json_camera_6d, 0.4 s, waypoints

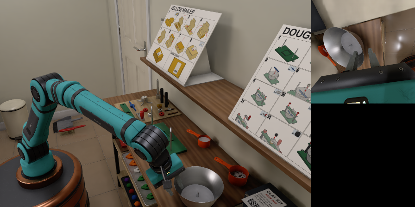R 65 283 834, 36 76 54, -85 51 -15, 30. Base. Camera 722, -2 -89 -45
{"arm": {"position": [0.065, 0.283, 0.834], "rotation": [0.388, 0.407, -0.827, -0.849, 0.508, -0.148], "gripper": 0.030}, "base": [0.000, 0.000, 0.000]}

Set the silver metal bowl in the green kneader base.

{"arm": {"position": [0.080, 0.315, 0.857], "rotation": [0.386, 0.408, -0.827, -0.849, 0.507, -0.146], "gripper": 0.030}, "base": [0.000, 0.000, 0.000]}
